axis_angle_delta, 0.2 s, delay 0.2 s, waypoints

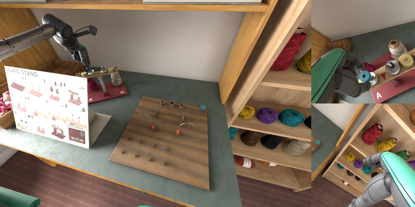R 352 -371 435, 0 0 -100, 100 0 0, 96, tips 15 -12 123, 21 106 124, 4 106 125, -13 107 122, -28 104 102. L 618 477 217, 1 -1 -100, -85 -53 0, 11, tips 14 -30 125, 16 -67 125, 7 -45 70, -10 -42 63, -22 -41 56. Base. Head 12 39. Camera 126 18 508, 70 17 -70, 21 -98 -2

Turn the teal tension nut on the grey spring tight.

right position: 0.0 0.1 -0.1; rotation: -0.99 -0.05 0.12 0.3; thumb: 0.0 0.0 0.0; index: 0.0 0.0 0.0; ring: 0.0 0.0 0.0
left position: -0.1 -0.1 0.0; gripper: 0.0; thumb: -0.5 -1.7 -0.3; index: 0.7 1.7 -0.4; middle: 0.0 0.0 0.0; ring: 0.0 0.0 0.0; little: 0.1 0.0 -0.1
base: 0.0 0.0 0.0
head: 0.1 0.0
